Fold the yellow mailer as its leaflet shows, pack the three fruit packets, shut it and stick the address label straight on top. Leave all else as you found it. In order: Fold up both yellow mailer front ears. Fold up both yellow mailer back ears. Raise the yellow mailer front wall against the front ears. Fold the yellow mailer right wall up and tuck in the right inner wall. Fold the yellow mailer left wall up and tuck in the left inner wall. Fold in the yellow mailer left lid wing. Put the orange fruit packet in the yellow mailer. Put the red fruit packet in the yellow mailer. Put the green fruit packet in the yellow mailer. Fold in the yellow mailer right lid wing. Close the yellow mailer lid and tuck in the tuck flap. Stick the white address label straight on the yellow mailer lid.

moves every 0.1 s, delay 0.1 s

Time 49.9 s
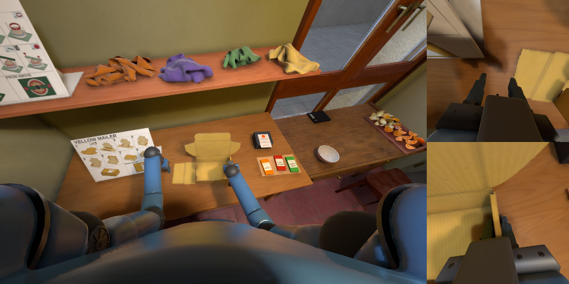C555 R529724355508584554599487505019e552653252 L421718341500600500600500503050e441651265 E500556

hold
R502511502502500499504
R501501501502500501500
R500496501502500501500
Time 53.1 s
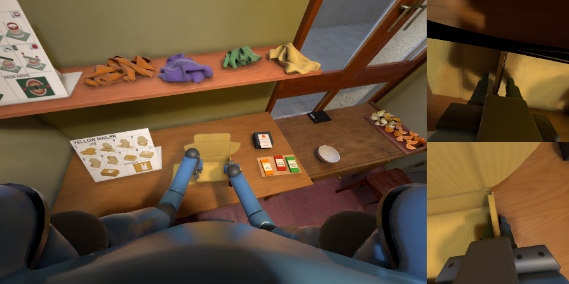C556 R528723353504584554600492505015e552653249 L471725343500600500600500506040e451650267 E500556

L499500500
L498499499
hold
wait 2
R502503500502500495510 L500500500500499500493
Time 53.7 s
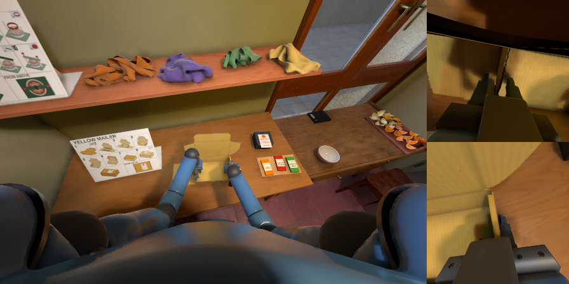C556 R528723353504584554600492505015e552653249 L471725343500600500600500506040e451651267 E500556

R502503500502500495506
hold
hold
R502503500
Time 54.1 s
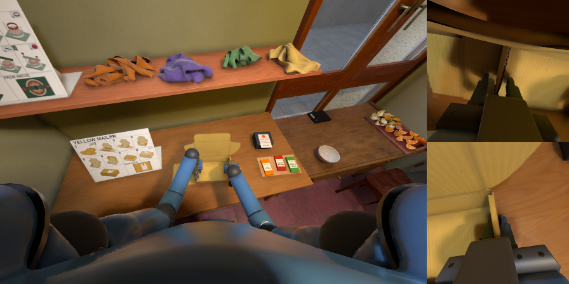C556 R528723353504584553599491505024e552653249 L471725343500600500600500506040e451651267 E500556

L500500500500500500493
hold
L500500500500500500493
hold
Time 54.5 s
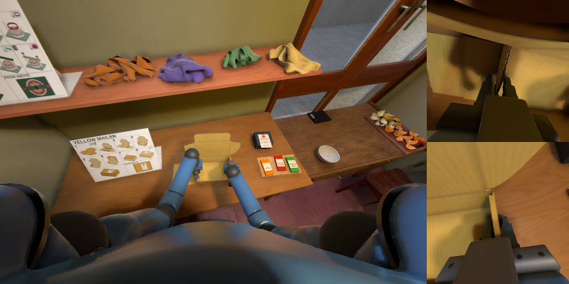C556 R528723353506584554599489506021e552653250 L471725343500600500600500506026e451651267 E500556

L500500501500500500493
hold
L500500501500500500496
hold
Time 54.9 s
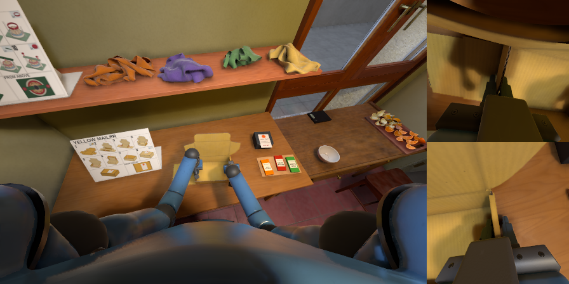C556 R528723353507584554599489506021e552653250 L471725343500600500600500506012e451651267 E500556

L500500500500500500497
hold
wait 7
L499502500
L499506499
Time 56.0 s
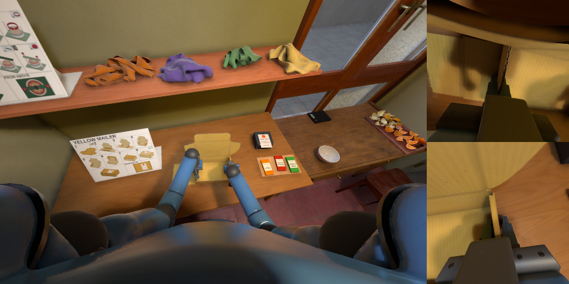C556 R528723353507584554599488506021e552653250 L471725343500600500600500506006e451651267 E500556

L500511499
L500516498
L499519498
hold
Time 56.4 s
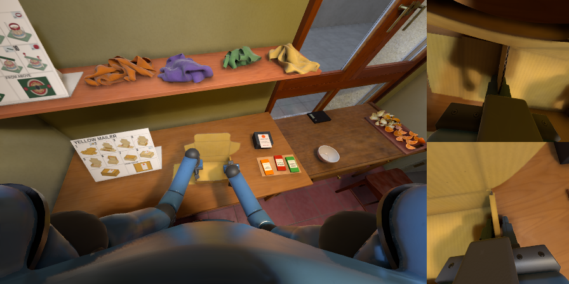C556 R528723354507584554599488505021e552653251 L471725344500600502600500506007e451651268 E500556

L497518497
hold
hold
hold
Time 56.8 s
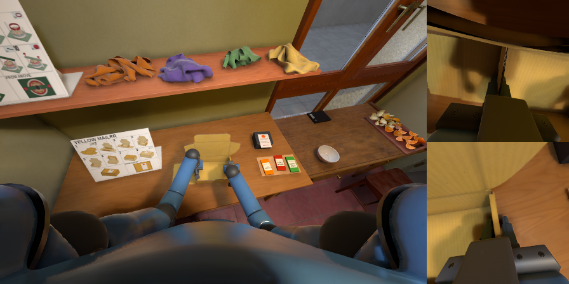C556 R528723354507583555599488505021e552653251 L471725344500600502600500507007e451651268 E500556

hold
L497518497
L497519497
L497520497
L497520497
hold
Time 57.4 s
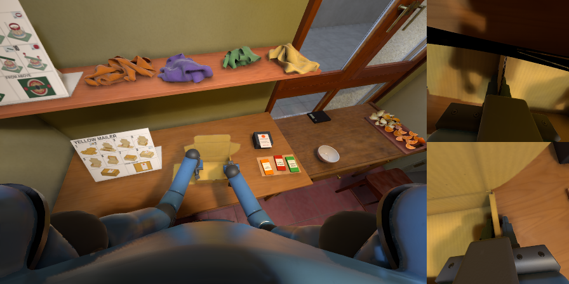C555 R528723354507583555599488505021e552653251 L471726344500600502600500506007e451651269 E500556

hold
hold
R502504501 L497518497
hold
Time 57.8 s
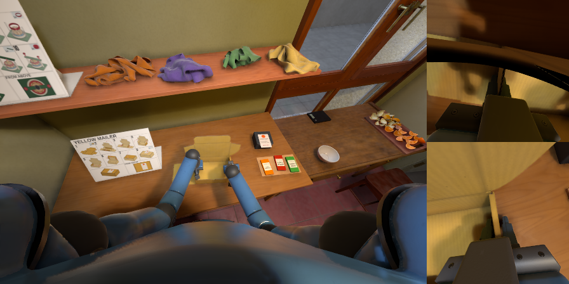C556 R528723354507583555599488505021e552653251 L471727344500600502600500506007e451650269 E500556

L498512498
R502505501 L499507498
R502508501 L500506498
R502512502501500499500
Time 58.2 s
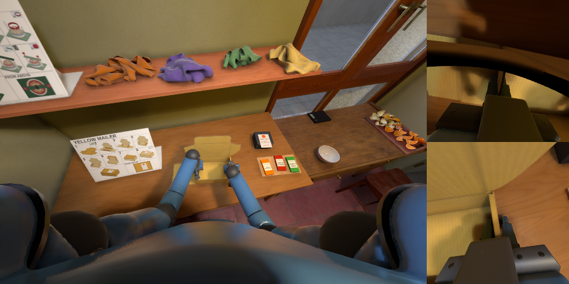C556 R529723353508584554599488505021e552653250 L472727344500600502600500507006e452651268 E500556

R503515502501499498500
R503518502501499498500
hold
L500506499
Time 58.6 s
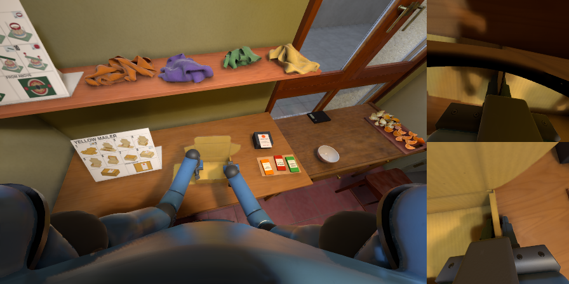C555 R529725354509584554599486506021e552653252 L472727345500600502600500507006e452650269 E500556

hold
R503516503
hold
hold
R502513504503501503500 L500504499498501500540
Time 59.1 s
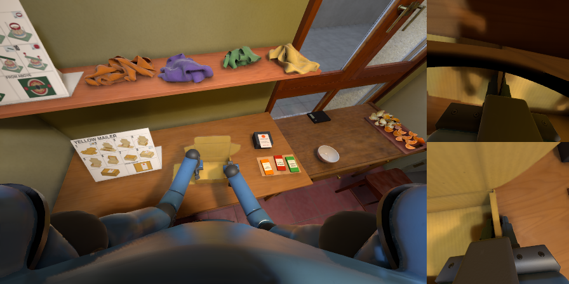C555 R529725354508585553599486506021e552653253 L472727345500600502600500506006e452650269 E500556

R500511504503501507500 L500501499498501500540
R499508505504501509500 L500500499498500500540
R499507505504501509500 L500496501498500500538
R500507505 L501478502
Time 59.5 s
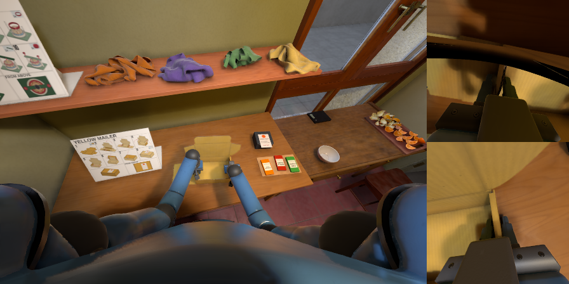C556 R528724354500585552600497506021e553653251 L472726343500600501600500506034e452651268 E500556

R501508504503500502500 L501460502
R501508504 L499453502
L493456501
L478470500
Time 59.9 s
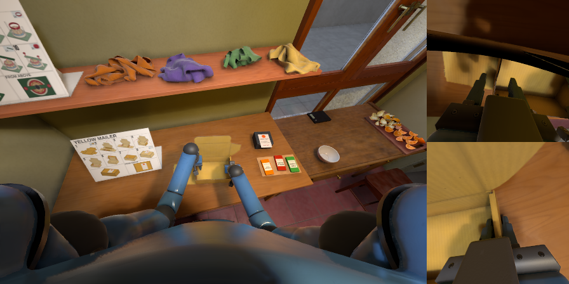C556 R527724354497584554600500505021e553653250 L471709343500600501600500506050e451651266 E500556

L462485500
L453497499
L451504499
L452508499
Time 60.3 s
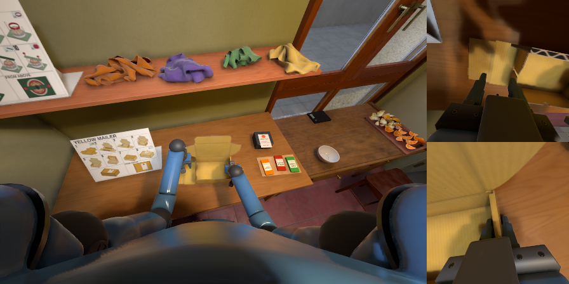C556 R527724354497584554600500505021e553653250 L454703342500600500600500506050e448652264 E500556

L453511499
L455518499
L458525500
L459529500
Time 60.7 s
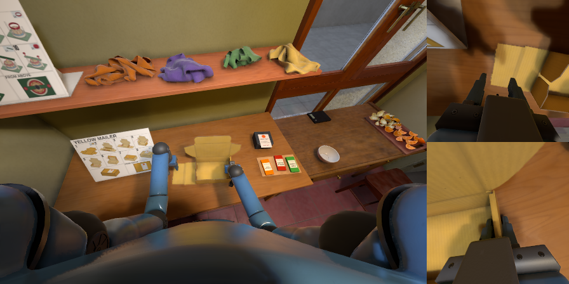C556 R527724354497584554600500505021e553653250 L433709341500600500600500506050e444652262 E500556

L463528500
L478517501
L493506502
hold
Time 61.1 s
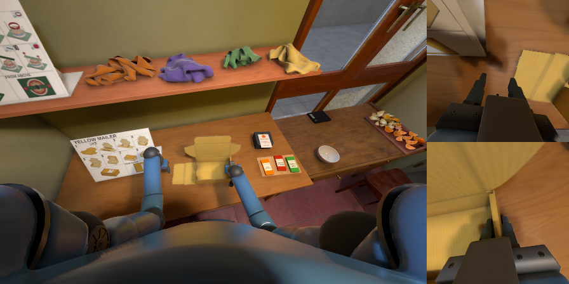C556 R527724354497584554600500505021e553653250 L421718340500600500600500506050e442652264 E500556

hold
hold
hold
L501502503
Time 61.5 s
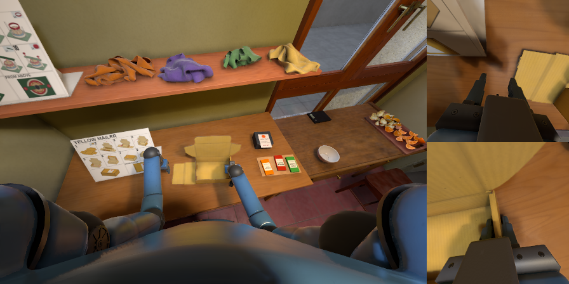C556 R527724354497584554600500505021e553653250 L420718340500600500600500506050e441652264 E500556

L502502503
hold
hold
hold
R502508503501500500479 L501514502
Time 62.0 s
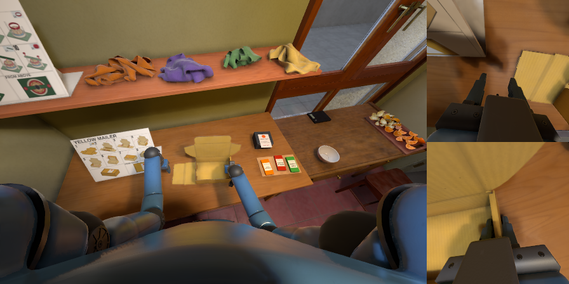C556 R527724354497584554600500505021e553653250 L421718340500600500600500506050e441651264 E500556

L502525502
L502522502
R501508504502500501500 L503513502
R501508503502500504500 L504507502
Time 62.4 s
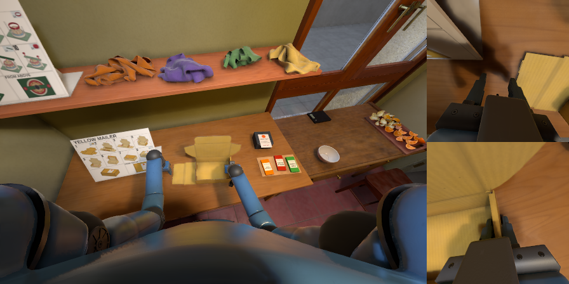C556 R527724354498585553600499505019e553653250 L422725340500600500600500506050e441651265 E500556

R502509502501500506500 L506504502
R502509502502501504500 L507501502
L507500502
R501509502502502499500 L509498501500500499500
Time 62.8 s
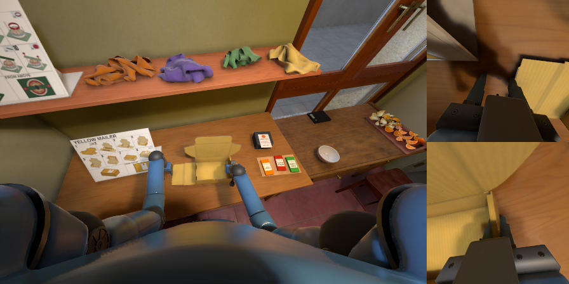C556 R527724354492585553600505507013e553653249 L423727341499600500600501506049e441651265 E500556

R501509502502501497500 L512495501
R501509502502501498500 L515489501
R501509502502501500500 L517484501500501498500
L520483501500501492500
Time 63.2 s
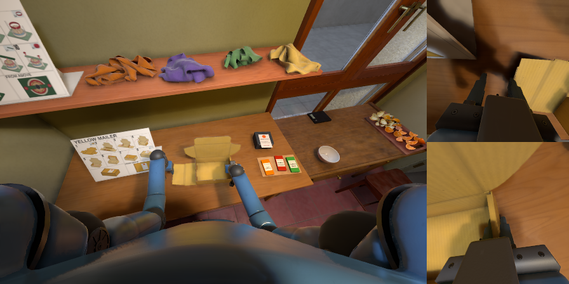C556 R528724354497585553600500507013e554653250 L426724341499600501600501507049e443651264 E500556

L523485501500501486500
L526489501500501483500
R501509502 L527495501500501483500
L523502502500501483500
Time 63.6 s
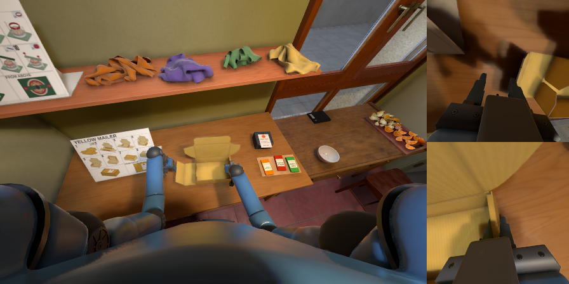C556 R527724354496585553600500507013e553653250 L434716341516599502599484507050e442652263 E500556

L518510502500501484500
L512515502500500488500
L509514501500500492500
L511499502
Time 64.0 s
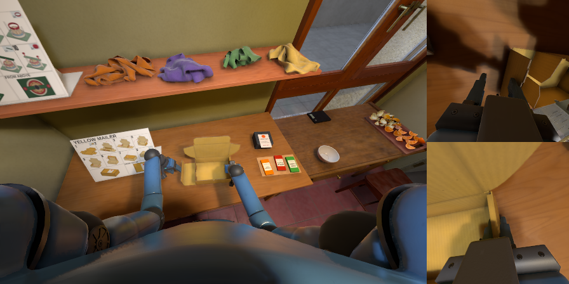C556 R527724354496585553600500507013e553653250 L441719342537593503593463506050e441651265 E500556

L517483503500500499500
L524476503
L530478503
L534485503
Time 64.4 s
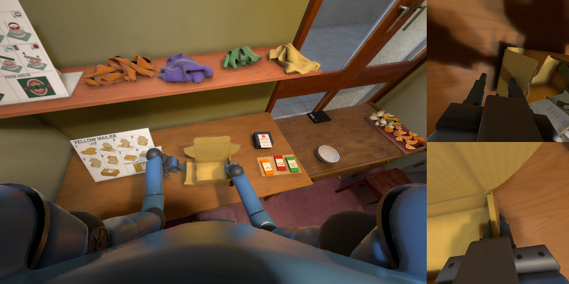C556 R527724354496585553600500507013e553653250 L448714342541591503591459506050e442652263 E500556

L535491504
L534497503499501501500
L533502503499501502500
L534505503500500505500
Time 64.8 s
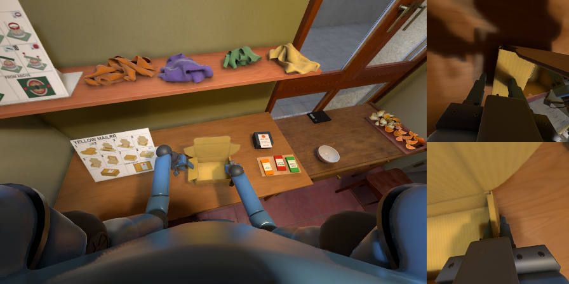C556 R527724354496585553600500507013e553653250 L463709343540592503592460506050e445652262 E500556

L532507503500500508500
L519509503499500513500
L504511503499500518500
L493512503504499521500
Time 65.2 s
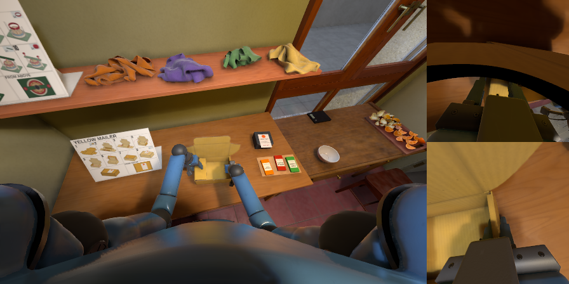C556 R527724354496585553600500507013e553653250 L475711343527596502596473506050e448652264 E500556

L487512504509499521500
L490507503507500514500
hold
hold
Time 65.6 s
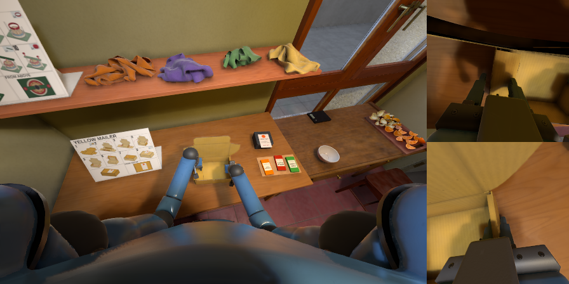C556 R527724354496585553600500507013e553653250 L472715344500599511600499506051e450652262 E500556

hold
R501507502 L497508508508500503484
R501506502 L496513513517501506500
R501505502 L496515515520501507500
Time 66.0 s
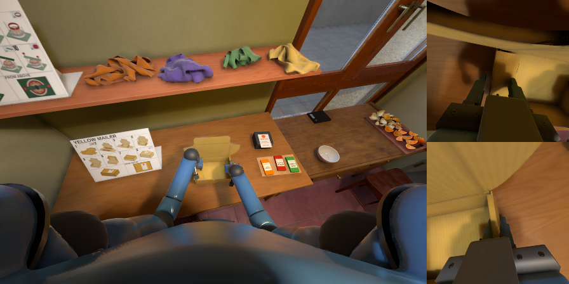C556 R527724354496585553600500506013e553653250 L471716345498599516600501506050e450652260 E500556

L496514515520501508500
L495514515520501508500
L495514514519501507500
L496511509512501505500
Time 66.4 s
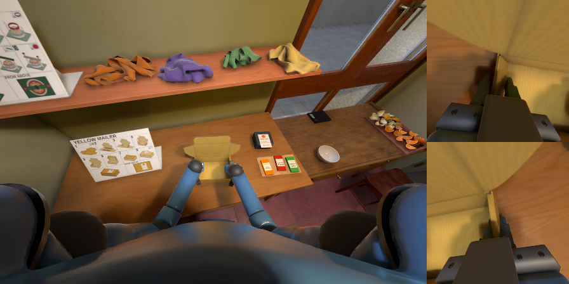C556 R527724354497585553600500506013e552653250 L470721351488589544599510506035e448653253 E500556

hold
hold
L496504502500499501484
L494504502500499502500
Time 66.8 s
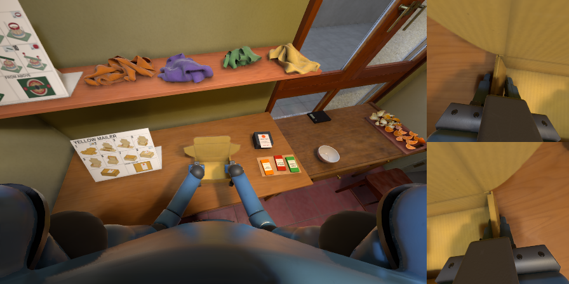C556 R527724354497585553600500506013e553653250 L470723353485583554599514506035e448653251 E500556

L493504502
hold
hold
hold
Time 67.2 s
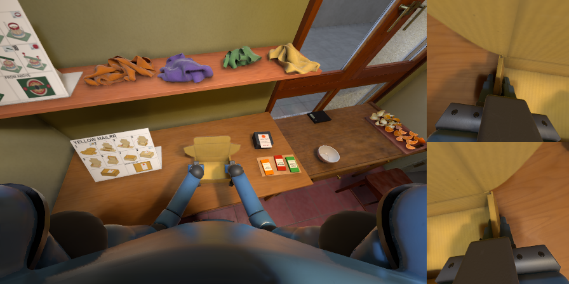C556 R527724354497585553600500506013e553653250 L469723353485583553599514506021e448653251 E500556

L497509502
L497513502
L496518503
L496522503
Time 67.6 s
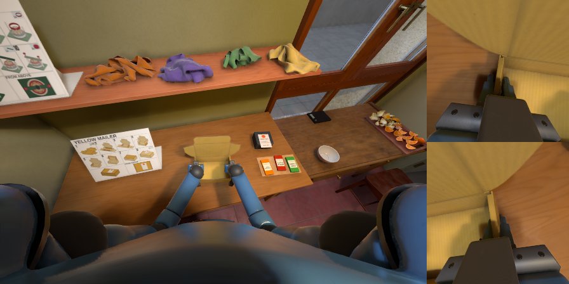C556 R527724355497585553600500506013e552653251 L469723353485583554599514506021e448653252 E500556

hold
L497520503500500501497
hold
hold
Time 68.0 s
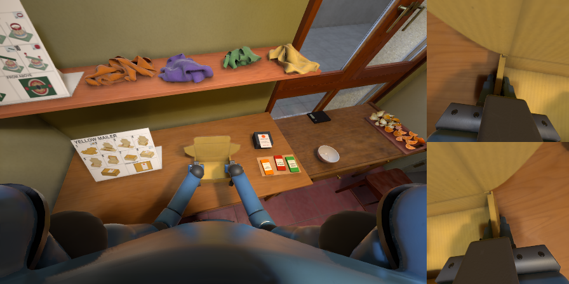C555 R527724355497585553600500506013e552653251 L468724354484584553599515507021e448653253 E500556

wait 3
L497518503501501501506
hold
L497519504
hold
hold
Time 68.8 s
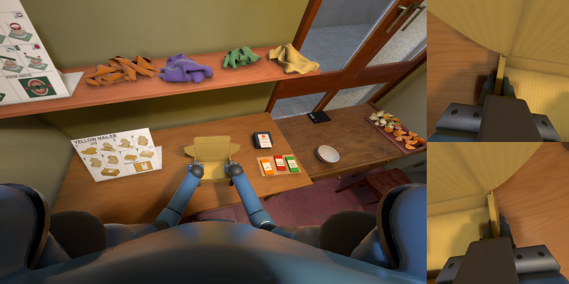C555 R527724355497585553600500506013e552653252 L468724354484584552599514507020e448653253 E500556

L497517504
hold
hold
L498509504503499502514
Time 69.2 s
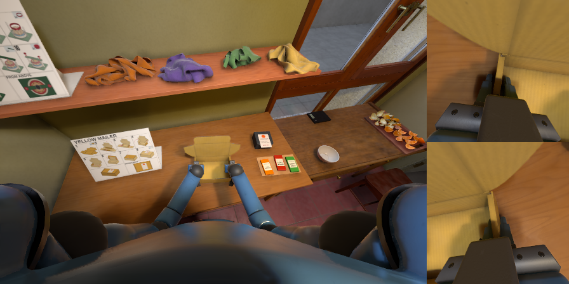C555 R527724355497585553600500506013e552653251 L469725354485585551599514505026e448653254 E500556

L499501504
L501494505
L501484503503500500500
R502503502 L501474495499502500500
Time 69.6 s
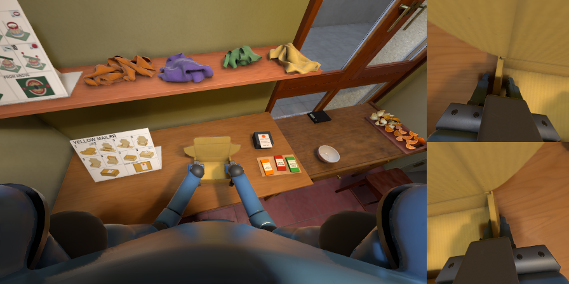C556 R527724353497585553600500506013e553653249 L469722353484584552599516506040e448653251 E500556

R502500502 L501467487493506500500
L500465484485511499500
R500500500501500500500 L498466482479516499500
R501500496501502500500 L491469481477518498500
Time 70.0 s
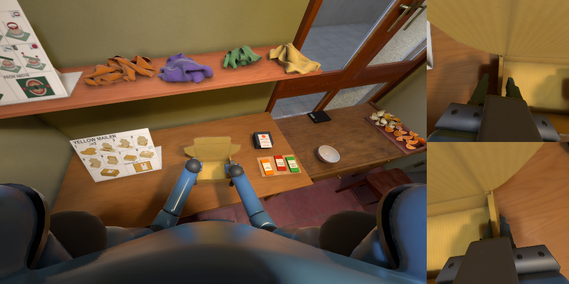C556 R527723354497584554600500505013e553653248 L469708347490591540599515491040e447653248 E500556

R502500492501503500500 L482474479477518498500
R501501489500504500500 L475480477476518499500
R501501489500504500500 L473485479478517499500
R501500494 L482491487486510499500
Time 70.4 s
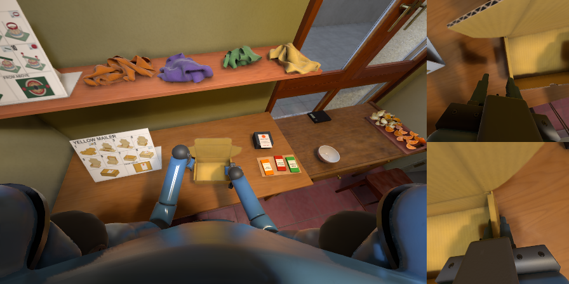C556 R528724350499584554600500500013e554653245 L460697337499600509592504461040e447653254 E500556

hold
hold
hold
L500500500
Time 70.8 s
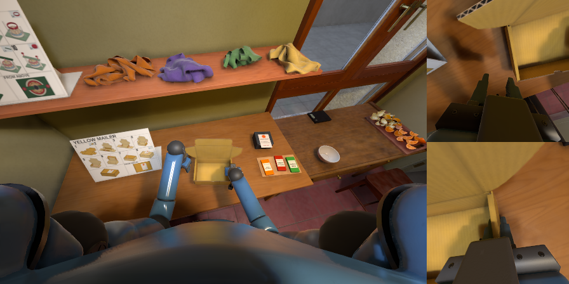C556 R528724349500584554600500499013e554653244 L457696335500600500590500456040e447652257 E500556

hold
L499500498
hold
L499500499
hold
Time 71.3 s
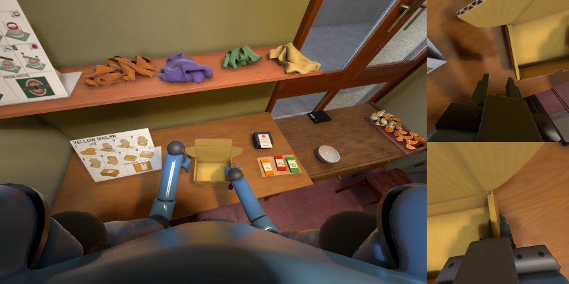C556 R528724349500584554600500499013e554653244 L457696334500600500590500456040e447653257 E500556

hold
hold
B500494500
B500482500
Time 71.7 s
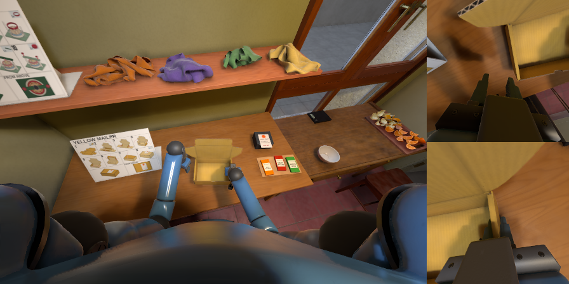C556 R528724349500584554600500499013e554653244 L457696334500600500590500456040e447653257 E500556

L502499500 B500468500
B500460500
B500459500
B500464500
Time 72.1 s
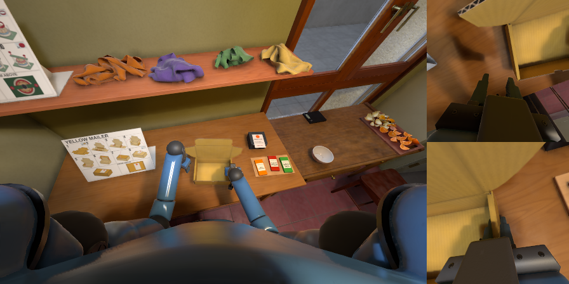C556 R529723349500584554600500499013e553653244 L457695334500600500590500456040e446653257 E500556

R499500500501500499500 B500475500
B500490500
hold
hold
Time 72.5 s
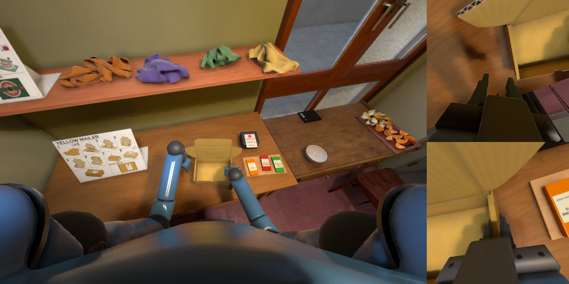C556 R527724349500584554600500499013e552653245 L456695335499600500590501456040e445652257 E500556

hold
hold
hold
hold
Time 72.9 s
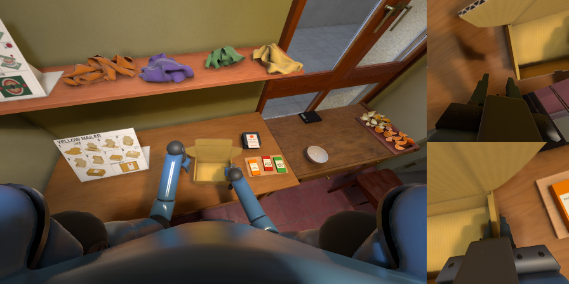C556 R529724349501584554600500499013e555653244 L457695335500600500590500456040e448653257 E500556

hold
hold
hold
R499502500500500500500 L485494507504508494520
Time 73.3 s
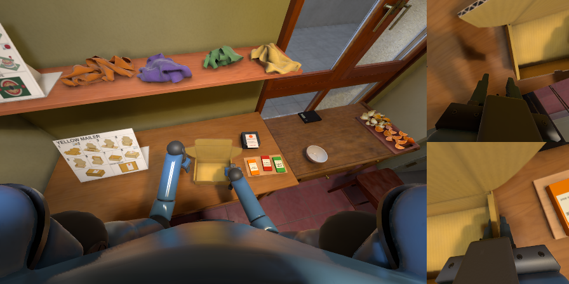C556 R528724349501584554600500499013e554653244 L457695335500600500590500456040e447653257 E500556

R501504500 L473487515507517488500
R501504500 L471486520508520487500
L475489526509520487500
L485494532508519487500
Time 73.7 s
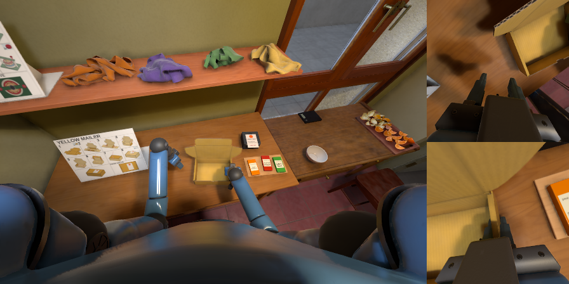C556 R528724349500585553600500499013e554653245 L446691342518598509576492435056e445652259 E500556

L495498537508519487500
L501500539508520487500
L503501539509520487500
L504502539509519486500
